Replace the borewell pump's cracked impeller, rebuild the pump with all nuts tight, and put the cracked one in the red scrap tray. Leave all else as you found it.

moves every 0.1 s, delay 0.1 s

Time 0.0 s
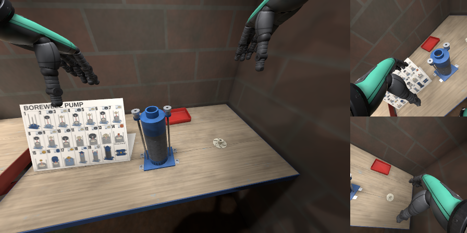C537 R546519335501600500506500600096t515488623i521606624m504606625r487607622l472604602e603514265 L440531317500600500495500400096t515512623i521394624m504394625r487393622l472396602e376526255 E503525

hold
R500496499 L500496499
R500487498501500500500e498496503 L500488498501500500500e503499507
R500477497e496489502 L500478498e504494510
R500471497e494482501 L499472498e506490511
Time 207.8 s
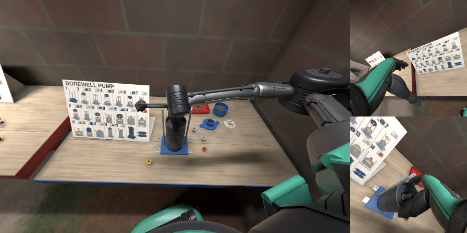C547 R502597333510599501501499600085t515498624i524598626m506597625r490543556l478542551e583542312 L407529298500600500534500406096t515512623i521394624m504394625r487393622l472396602e374535225 E480540

R500500500500502500500t500499500i500501500m500502500
R500500499499501500500t500499500i500502500m500502500
R500499500499498500500t500498500i500503500m500503500
R500499500500499500500t500492499i500505499m500507500r500499504l500499503
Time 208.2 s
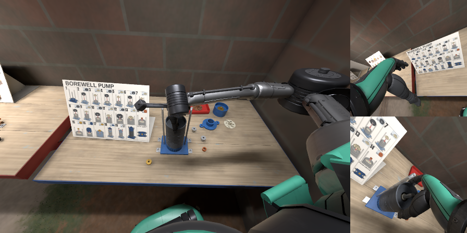C547 R502597333510599500501500600090t515495624i524601626m506600625r490543556l478542551e583542312 L407529298500600500534500406096t515512623i521394624m504394625r487393622l472396602e374535225 E480540

R500497500500501500500i500505498
R500488499r500498507l501498506e499492501
R500479500i500503499l501499503
R500483500r500501503l500500503
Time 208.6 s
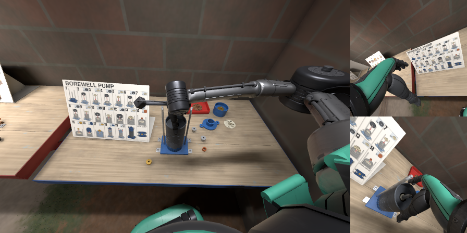C547 R502594333510599500502500600096t515488623i524603625m506606625r490541562l478540556e582541312 L407529298500600500534500406096t515512623i521394624m504394625r487393622l472396602e374535225 E480540

R500493500500499500500r500500502l500500502
R500499500r500500502
hold
R500499500t500502501i500497501m500497500r500499502l501499502
R500493500t500508501i500491501m500492500
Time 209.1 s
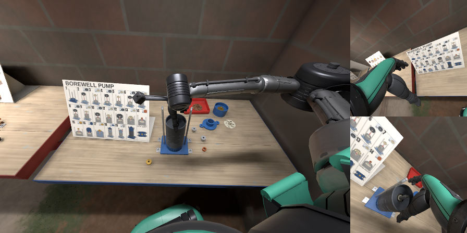C547 R502591333510600500501500600096t515488623i524606624m506606625r490541565l478540558e583539312 L407529298500600500534500406096t515512623i521394624m504394625r487393622l472396602e374535225 E480540

R500484500t500511501i500489501m500488500
R500474499t500512500i500489500m500488500
R501467499t500512500i500489500m500488500
R501462500t500512500i500489500m500488500
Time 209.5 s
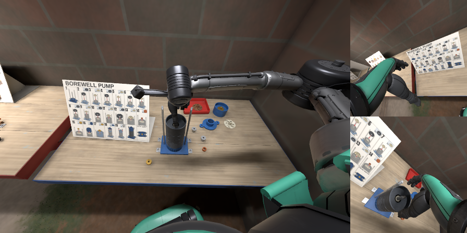C547 R502583333510600500501500600075t515502624i524592626m506592625r490540566l479539560e583536312 L407529298500600500534500406096t515512623i521394624m504394625r487393622l472396602e374535225 E480540

R504462502500501500500t500514500i500489500m500488500e501483498
R521471510500503500500t500512500i500489500m500488500
R542484519500506499500t500510500i500489500m500490500
R557497525500508499500t500503500i500498500m500498500r500500499l500500499
